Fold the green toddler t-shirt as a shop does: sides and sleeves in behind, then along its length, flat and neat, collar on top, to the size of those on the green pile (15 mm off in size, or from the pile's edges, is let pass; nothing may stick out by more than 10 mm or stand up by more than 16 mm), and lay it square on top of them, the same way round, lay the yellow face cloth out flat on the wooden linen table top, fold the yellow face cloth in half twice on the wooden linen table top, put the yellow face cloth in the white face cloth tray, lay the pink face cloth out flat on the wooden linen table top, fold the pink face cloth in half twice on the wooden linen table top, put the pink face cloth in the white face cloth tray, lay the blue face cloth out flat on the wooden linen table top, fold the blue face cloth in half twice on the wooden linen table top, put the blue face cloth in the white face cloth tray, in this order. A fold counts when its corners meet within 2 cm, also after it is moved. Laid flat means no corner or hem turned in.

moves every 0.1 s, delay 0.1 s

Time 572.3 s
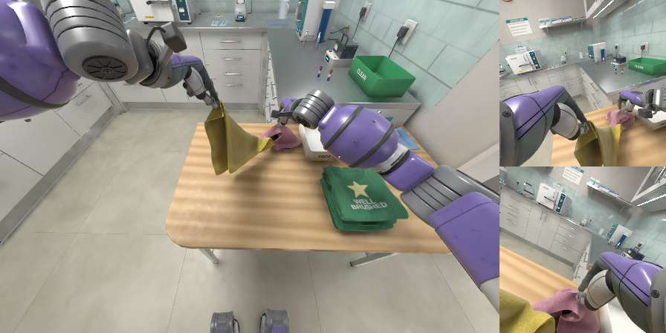C551 R521594375485595529506472596000t516539623i516556625m506545563r490543556e580565283 L473552340541590513501514401000t516456623i516441627m507455563r489457555e386520276 E500552

R491525487500501499500 L498503492
R490524486500501499500 L498502492
R490522486500501499500 L498502492
R491520487500501499500 L498501493
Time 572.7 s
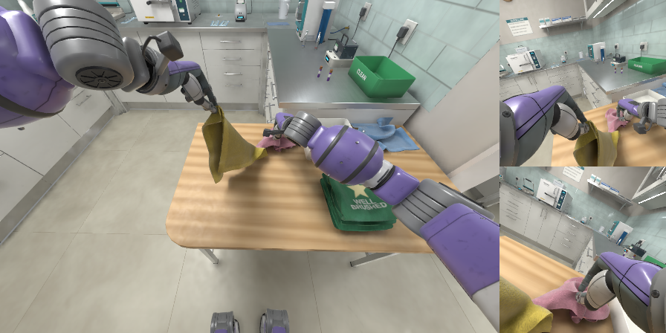C551 R518604370486595529508472596000t516539623i516556625m506545563r490543556e578571280 L473553337541590513501514401000t516456623i516441627m507455563r489457555e384521274 E500552

R492519487500501499500 L498502493
R492517487500501499500 L498502493
R492516488 L498501493
R493513489500501500500 L498501494
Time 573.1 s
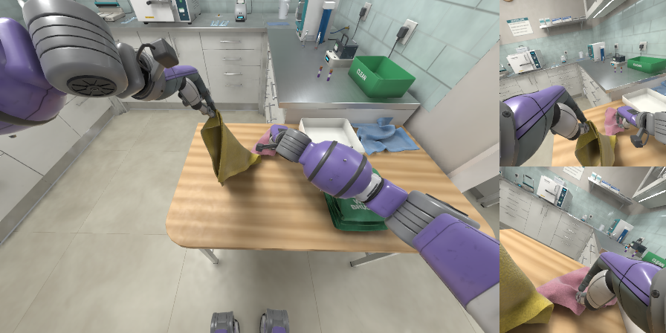C551 R514612364488595529509472596000t516539623i516556625m506545563r490543556e575576277 L472554334541590513501514401000t516456623i516441627m507455563r489457555e383521273 E500552

R494511491 L498501495
R496507494 L499501497
hold
hold
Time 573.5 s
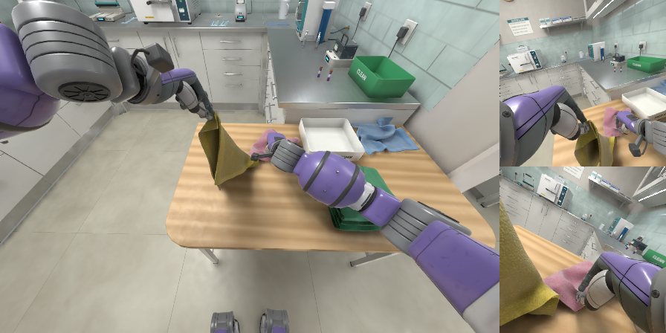C551 R512617361488595529510472596000t516539623i516556625m506545563r490543556e574579275 L471554332541590513501514401000t516456623i516441627m507455563r489457555e382521271 E500552

hold
hold
hold
hold
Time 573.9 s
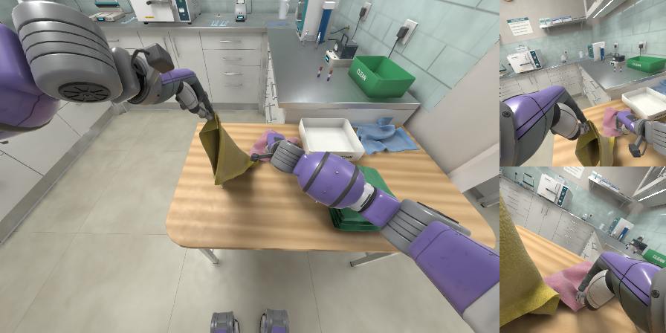C551 R512617361488595529510472596000t516539623i516556625m506545563r490543556e574579275 L471554332541590513501514401000t516456623i516441627m507455563r489457555e382522271 E500552

hold
hold
hold
hold
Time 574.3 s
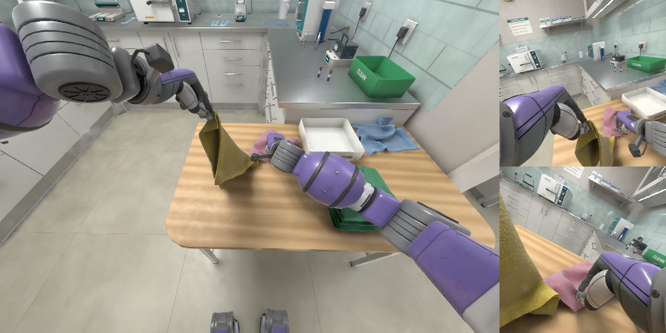C551 R512617361488595529510472596000t516539623i516556625m506545563r490543556e574579275 L471554332541590513501514401000t516456623i516441627m507455563r489457555e382522271 E500552

hold
hold
Rt501508498i502490497m500500502r500499502
Rt500499500i500499499m500499504r500498506
Rt499492502i499507501m500497508r500497507
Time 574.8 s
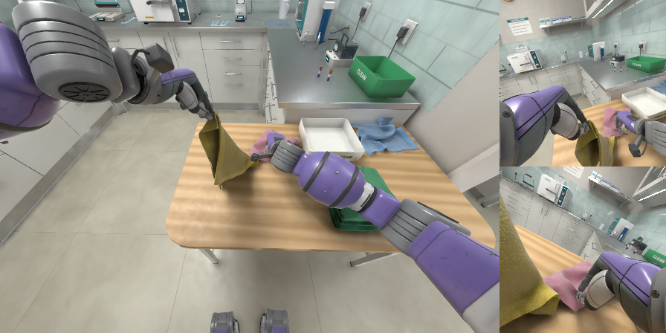C551 R512617361488595529510472596000t516539623i516556625m506545565r490541558e574579275 L471554332541590513501514401000t516456623i516441627m507455563r489457555e382521271 E500552

Rt499491502i499508501m500499509r500498507
Rt500492501r500500505
Rt500497500
Rm500500502
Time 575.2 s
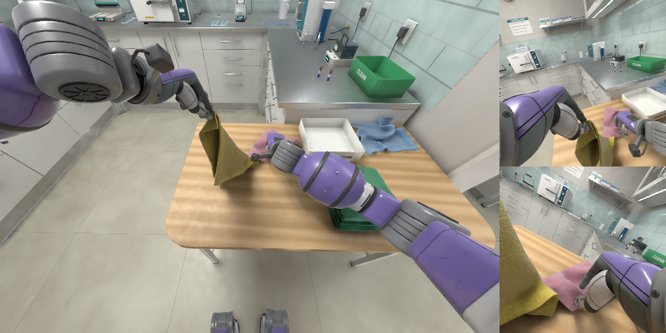C551 R512617361488595529510472596008t515530624i515564626m506543573r490540565e574579275 L471554332541590513501514401000t516456623i516441627m507455563r489457555e382521271 E500552

Rt500499500i500501500m500500501
Rt500497500i500502500
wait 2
R500498500i499501500
R501491499e504494504
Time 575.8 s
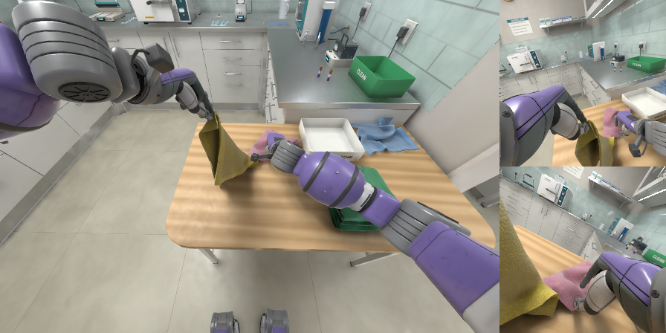C551 R512617361488595529510472596012t515527624i516566626m506543574r490540566e574579275 L471554332541590513501514401000t516456623i516441627m507455563r489457555e382521271 E500552

R503483498t500499500i499502500
R504479498i500501500
R504479495t500498500i500502500
R503480483499496504500t500499500
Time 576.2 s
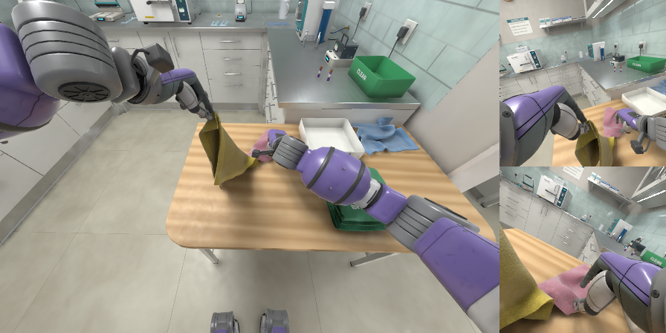C551 R513611360488595529510472595013t515527624i515567626m506543574r490540566e576576276 L471554332541590513501514401000t516456623i516441627m507455563r489457555e382521271 E500552

R503481470499491508500t500499500
R504483463500488510500
R504482462500488511500t500498500i500501499e537488475
R503482461500487511500e537484475
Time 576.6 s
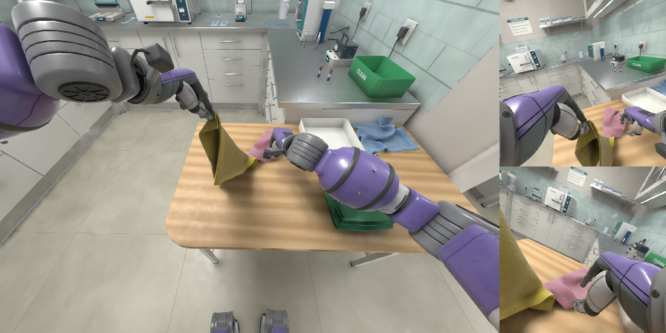C551 R513603350478594527503473596015t515526624i515568626m506543574r490540566e586574271 L471554332541590513501514401000t516456623i516441627m507455563r489457555e382521271 E500552

R502483462499487511500i500502500e534483475
R496490463498488511500e525487477
R490496465497489511500t501499500i500502500e518491481
R486501467496489511500i500501500
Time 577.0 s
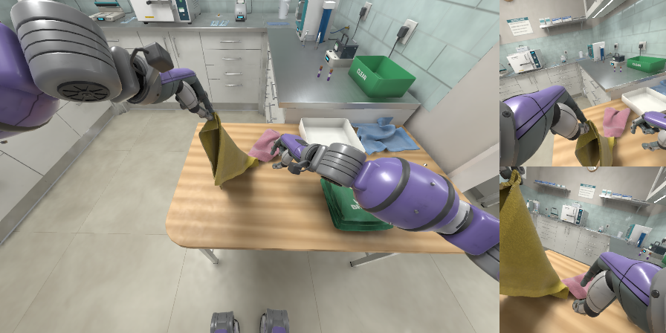C551 R513596334459589521490473596017t515524624i515570625m506543574r490540566e599568260 L471554332541590513500514401000t516456623i516441627m507455563r489457555e382521271 E500552

R485502467496488511500t500498500i500501500
R485501467496488511500
R486501469496490510500
R491501480497493507500
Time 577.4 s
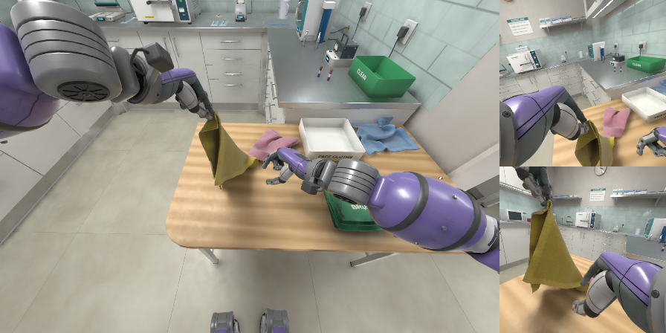C551 R507596320444582509479475595019t515523624i515571625m506543574r490540566e604566254 L471554332541590513501514401000t516456623i516441627m507455563r489457555e382521271 E500552

R496500492
hold
R500500500
hold
